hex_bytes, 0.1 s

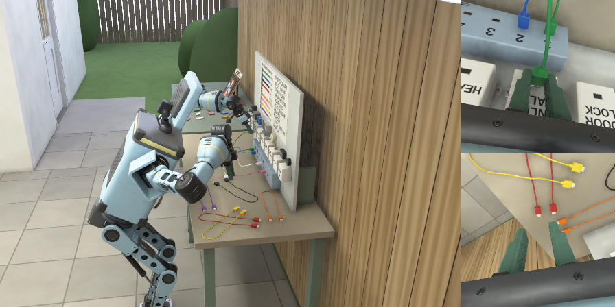R 5 909 1799, 21 98 -3, 16 -1 99, 30. L 121 979 2540, 50 86 8, -15 0 99, 19. Base. Camera 1160, 0 41 91, 100 0 0

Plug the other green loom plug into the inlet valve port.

800800800800800800BAD7C5805823800800800FFF7FC7FF803
